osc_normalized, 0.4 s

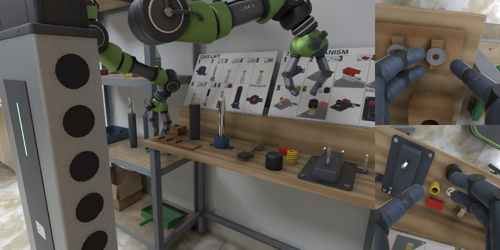R 372 -400 264, 0 0 -100, -50 86 0, 30, tips 0 -24 145, 12 23 147, -12 23 147. L 412 202 46, 0 0 -100, -2 100 0, 28, tips 0 23 146, 12 -23 146, -12 -22 147. Base. Camera -339 -568 337, 75 61 -24, 63 -78 -1

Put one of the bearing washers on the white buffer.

[0.000, 0.000, 0.000, 0.000, 0.000, 0.000, 0.52, 0.000, 0.000, 0.000, 0.000, 0.000, 0.000, 0.000, 0.000, 0.000, 0.000, 0.004, -0.124, 0.000, 0.000, 0.000, 0.57, 0.000, -0.011, 0.000, 0.000, 0.009, 0.003, 0.000, 0.015, 0.000, 0.000, 0.000, 0.000]
